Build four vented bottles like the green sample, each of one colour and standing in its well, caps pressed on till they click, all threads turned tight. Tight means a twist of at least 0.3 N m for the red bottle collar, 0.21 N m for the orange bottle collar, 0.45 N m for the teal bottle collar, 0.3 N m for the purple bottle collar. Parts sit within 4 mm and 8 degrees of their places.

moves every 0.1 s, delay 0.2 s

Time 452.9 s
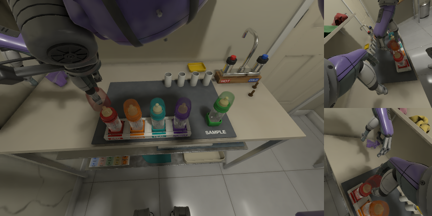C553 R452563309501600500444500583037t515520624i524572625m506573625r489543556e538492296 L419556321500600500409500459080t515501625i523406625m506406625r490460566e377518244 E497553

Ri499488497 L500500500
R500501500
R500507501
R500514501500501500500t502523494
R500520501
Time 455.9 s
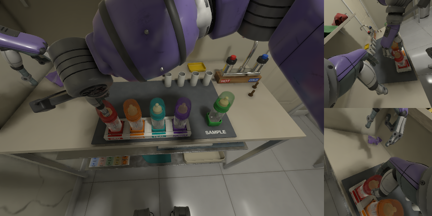C553 R452577310500600500444500583042t515516624i524573625m506574625r489543556e537506302 L419556321500600500409500459080t515501625i523406625m506406625r490460566e377518244 E497553

R500491500t500499500i500501500m500501500
R502480500t500496500i499505500m500505500
R513471502t500492500i500510500m500511500r500498505e516482496
R527470503t500488500i500514500m500515500r501497506e530479495
R546472506t500488500i500514500m500514500r501498508e550481494
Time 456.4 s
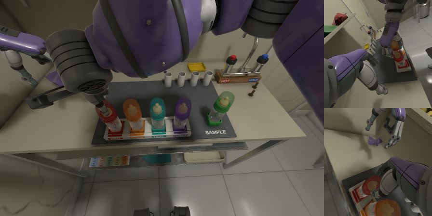C553 R453572310500600500443500582051t515513624i523578625m506579625r489543556e541502301 L419556321500600500409500459080t515501625i523406625m506406625r490460566e377518244 E497553

R561478509m500508500e565489492
R569483511r500500504e573493486
R573487510e576500480
R571490509500499499500e573505474
R572492510e571509467
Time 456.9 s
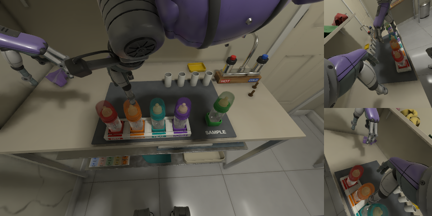C553 R480560314500600500443500582080t515499624i524594626m506594625r490540565e573497295 L419556321500600500409500459080t515501625i523406625m506406625r490460566e377518244 E497553

R573493511e569513460
R572494510e562518456
R571496510e554520453
R570497510
R564499509
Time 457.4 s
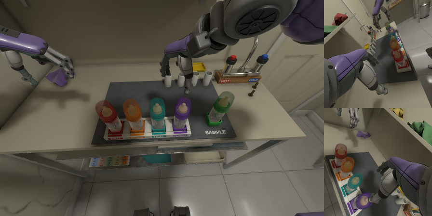C553 R516556319500600501442500582080t515499624i524594626m506594625r490540566e606505275 L419556321500600500409500459080t515501625i523406625m506406625r490460566e377518244 E497553

R553501507
R537503506500499499500
R523503504
R510502502
R503501501
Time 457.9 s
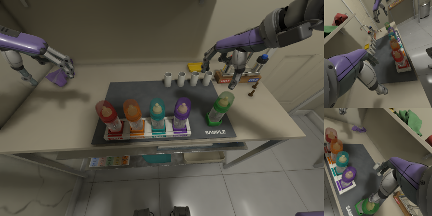C553 R543556323500600501442500581080t515499624i524594626m506594625r490540566e619515259 L419556321500600500409500459080t515501625i523406625m506406625r490460566e377518244 E497553

hold
hold
hold
hold
hold
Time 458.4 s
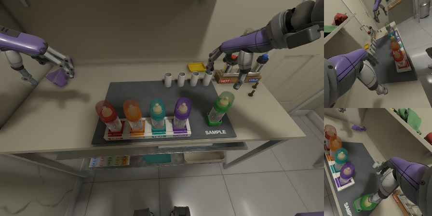C553 R545557323501600500442500581080t515499624i524594626m506594625r490540566e619515258 L419556321500600500409500459080t515501625i523406625m506406625r490460566e377518244 E497553

hold
hold
hold
hold
hold
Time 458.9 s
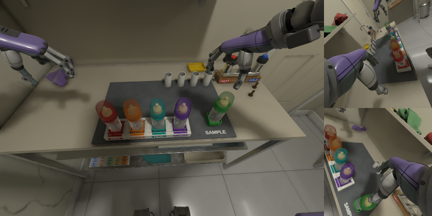C553 R545557323501600500442500581080t515499624i524594626m506594625r490540566e619515258 L419556321500600500409500459080t515501625i523406625m506406625r490460566e377518244 E497553

done
